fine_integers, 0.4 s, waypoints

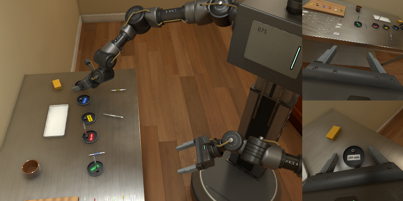R 462 -785 900, 14 -77 -62, -98 -17 0, 93. L 559 -86 990, 55 -66 -52, -77 -64 0, 92. Camera 1123 257 1961, -53 -46 -71, -65 76 -1
46173,-78496,90047,18489,-15530,8962,9265,55856,-8595,98963,21936,-10308,12413,9216

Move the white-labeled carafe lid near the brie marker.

46175,-78502,90043,18491,-15532,8965,5965,55852,-8587,98968,21934,-10307,12413,9216
